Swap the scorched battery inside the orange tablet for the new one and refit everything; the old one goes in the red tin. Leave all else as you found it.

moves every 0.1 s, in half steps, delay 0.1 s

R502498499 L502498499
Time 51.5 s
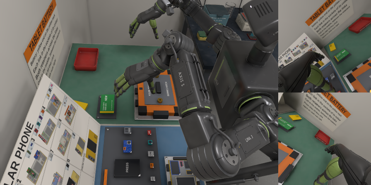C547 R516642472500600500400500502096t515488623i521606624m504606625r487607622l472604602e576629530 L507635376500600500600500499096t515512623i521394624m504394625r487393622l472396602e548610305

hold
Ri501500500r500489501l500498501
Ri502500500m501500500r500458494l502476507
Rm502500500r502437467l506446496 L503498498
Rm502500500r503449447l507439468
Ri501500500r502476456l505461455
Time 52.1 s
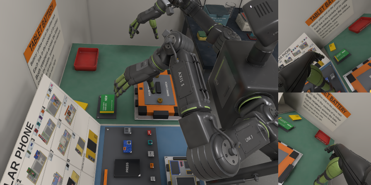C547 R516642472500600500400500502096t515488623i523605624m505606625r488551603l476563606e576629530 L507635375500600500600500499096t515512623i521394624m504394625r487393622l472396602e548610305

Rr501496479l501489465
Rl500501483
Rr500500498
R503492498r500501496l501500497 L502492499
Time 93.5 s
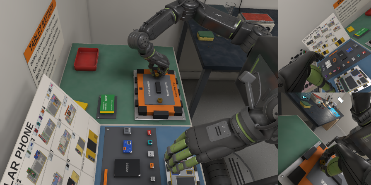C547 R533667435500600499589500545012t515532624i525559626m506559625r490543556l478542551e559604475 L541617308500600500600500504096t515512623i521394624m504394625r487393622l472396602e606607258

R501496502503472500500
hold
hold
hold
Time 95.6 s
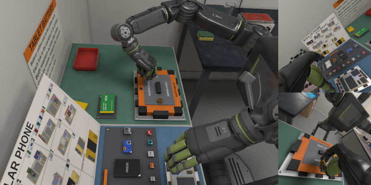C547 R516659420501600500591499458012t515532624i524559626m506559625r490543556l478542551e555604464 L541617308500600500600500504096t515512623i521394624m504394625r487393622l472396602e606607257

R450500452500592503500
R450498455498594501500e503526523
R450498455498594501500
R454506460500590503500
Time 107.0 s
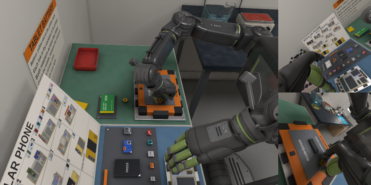C547 R534668397500600500585500553015t514529624i524560627m506559625r490543556l478542551e550610444 L541617308500600500600500504096t515512623i521394624m504394625r487393622l472396602e606607258

R500500503500546500500t500494500i500509499m500507500r500499502l500499501
R500498503500578500500t501495500i499508499m500507500r500498504l500499504e503504540
R502498503500600500500t501499500i500504499r500497505l500499503
R502498503498606501500t501502500m500502500r500499506l501499505e512502577
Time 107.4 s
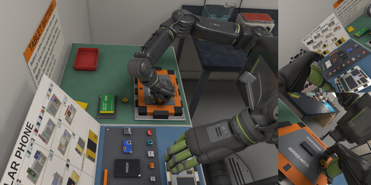C547 R534668397500600501600500503028t514524624i524568626m506567625r490541559l478540554e551611453 L541617308500600500600500504096t515512623i521394624m504394625r487393622l472396602e606607258

R501498502498608501500l500500503
R503498500499608498500i500499500r500500504l500500503e528496592
R503498500499608498500l500500502
R501498502498606501500r500500502e542478587
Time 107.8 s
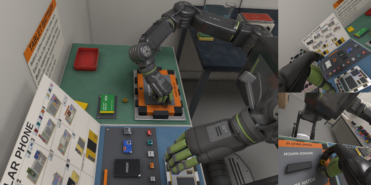C547 R534668397500600501570500429025t515527624i524567626m506567625r490540565l478540558e556610472 L541617308500600500600500504096t515512623i521394624m504394625r487393622l472396602e606607257

R502498503498604501500
R502496503498604501500r500500501l501500501e547452560
R503496500498596501500
R503496500498580501500
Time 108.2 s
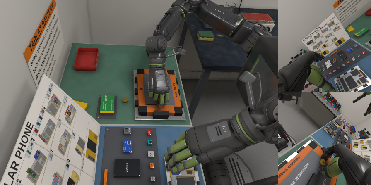C547 R534668397500600501500501400025t515527624i524567626m506567625r490540566l479540559e566600485 L541617308500600500600500504096t515512623i521394624m504394625r487393622l472396602e606607258

R503498500499566498500l500499501
R502498499499560498500e520408464
R502498499500550500500
R503496500500536500500e522404430
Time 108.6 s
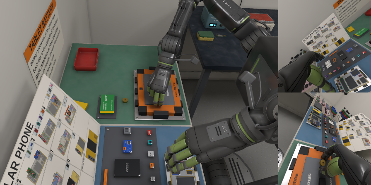C547 R534668397500600500457500410025t515527624i524567626m506567625r490540566l479539560e571581478 L541617308500600500600500504096t515512623i521394624m504394625r487393622l472396602e606607258

R501498502500530500500e520422431
R502498503500528500500e513452452
R504498502500528500500e505484484
R502500503500528500500
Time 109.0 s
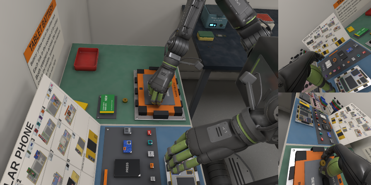C547 R534668397500600501438501421025t515527624i524567626m506567625r490540566l479539560e574570469 L541617308500600500600500504096t515512623i521394624m504394625r487393622l472396602e606607258

R500498503500528500500
R500498503500532500500e487532525
R501498502500554500500
R501498502500576500500
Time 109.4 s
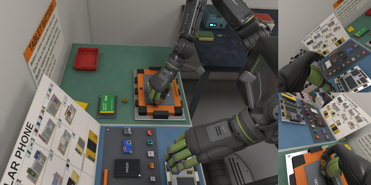C547 R534668398500600501418501443025t515527624i524567626m506567625r490540566l479539560e571577473 L541617308500600500600500504096t515512623i521394624m504394625r487393622l472396602e606607258

R501496502498592501500
R501498502500602500500e465508431
R503500500500606500500
R503500500500608500500
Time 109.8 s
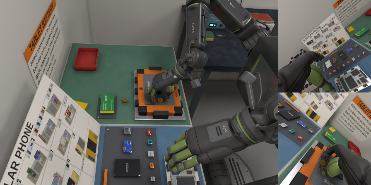C547 R533668398500600499401500513025t515527624i524567626m506567625r490540566l479539560e564579460 L541617308500600500600500504096t515512623i521394624m504394625r487393622l472396602e606607258

R504500502502608499500e464536424
R505500504502608499500e462554441
R504500505500606497500
R502498503500606497500e486520440
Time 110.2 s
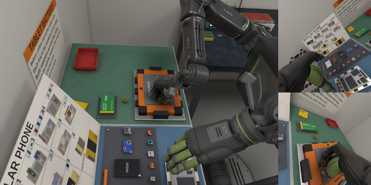C547 R534668398500600499442500582025t515527624i524567626m506567625r490540566l479539560e557587446 L541617308500600500600500504096t515512623i521394624m504394625r487393622l472396602e606607258

R504498502502596499500
R503498500501582502500e493516462
R504500502500572500500e498506468
R502500503500552500500e510482467
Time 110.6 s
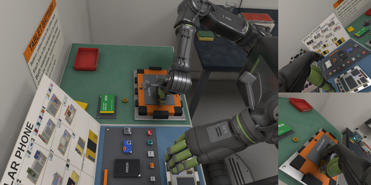C547 R534668398500600500504500600025t515527624i524567626m506567625r490540566l479539560e556589437 L541617308500600500600500504096t515512623i521394624m504394625r487393622l472396602e606607258

R500498503500524500500
hold
hold
hold
Rt500505500i500494500m500495500
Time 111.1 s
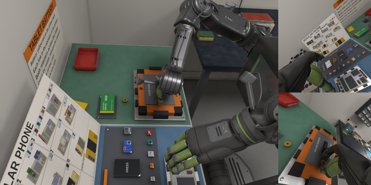C547 R534668398500600500515500599025t515527624i524567626m506567625r490540566l479539560e557587434 L541617308500600500600500504096t515512623i521394624m504394625r487393622l472396602e606607258

hold
R503498500500498500500t500505500i500494500m500495500
Rt500499500i500494500m500495500
Ri499499500m500495500
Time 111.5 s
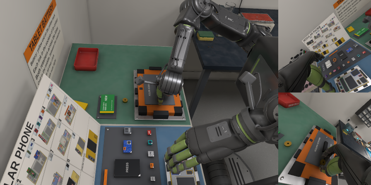C547 R534668398500600500514500599017t515530625i524562626m506561625r490540566l479539560e557587434 L541617308500600500600500504096t515512623i521394624m504394625r487393622l472396602e606607258

R502498503498496501500i499499499m500495500
R501498502498478501500t501507499i499495499m500499499
R501498502500458500500t501514496i499491497m500496497r500500497l501500498e508484504
R501498502500426500500t501516495i499490497m499495496
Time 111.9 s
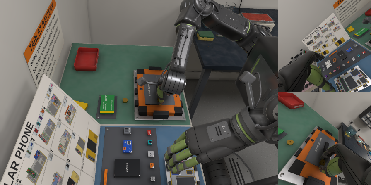C547 R534668398500600500497500600014t515531624i524560626m506559625r490540565l479539559e558586435 L541617308500600500600500504096t515512623i521394624m504394625r487393622l472396602e606607258

R500498503500400500500t501514496r500500497l501500497e507482542
R500498503500388500500t501515496i498490497m500494498r500500497l501500497e497504571
R500496503498386501500t501516495i497489497m500493498r500500497e497514591
R500496503498386501500t501519494i497489496m500493497r500500497l500500498
